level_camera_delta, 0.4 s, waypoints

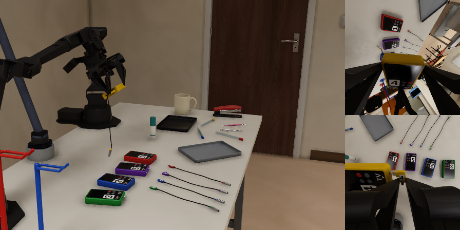R -215 332 1459, 33 95 3, -3 4 -100, 10. L -204 342 1572, 44 70 -56, 84 -54 -2, 65. Camera 611, 1 27 96, 100 -2 0

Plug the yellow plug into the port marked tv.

R500500501500500500490 L500500500500500500494
